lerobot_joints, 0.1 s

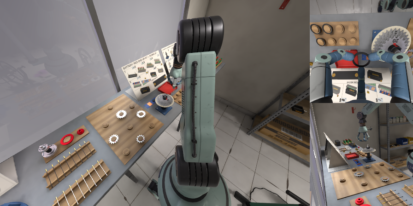R joints 54 26 91 7 58 -113, 308 -427 171, 0 -1 -100, 56 83 0, 38, tips 0 -27 133, 23 13 133, -23 13 132. Torso joints 280. Base. Camera 22 149 673, 42 -52 -74, -77 -63 0
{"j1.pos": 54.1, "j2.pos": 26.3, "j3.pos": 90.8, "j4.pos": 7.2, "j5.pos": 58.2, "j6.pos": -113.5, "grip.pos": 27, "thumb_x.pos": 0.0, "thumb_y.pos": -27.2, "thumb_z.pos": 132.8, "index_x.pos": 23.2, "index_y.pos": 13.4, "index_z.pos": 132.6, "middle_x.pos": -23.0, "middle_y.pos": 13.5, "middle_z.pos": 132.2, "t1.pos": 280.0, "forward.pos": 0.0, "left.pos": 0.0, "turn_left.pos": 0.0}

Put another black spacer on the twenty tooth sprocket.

{"j1.pos": 50.4, "j2.pos": 21.0, "j3.pos": 99.2, "j4.pos": 7.3, "j5.pos": 55.1, "j6.pos": -110.2, "grip.pos": 16, "thumb_x.pos": 0.0, "thumb_y.pos": -25.4, "thumb_z.pos": 131.9, "index_x.pos": 20.3, "index_y.pos": 11.8, "index_z.pos": 131.4, "middle_x.pos": -20.2, "middle_y.pos": 11.8, "middle_z.pos": 130.8, "t1.pos": 280.0, "forward.pos": 0.0, "left.pos": 0.0, "turn_left.pos": 0.0}
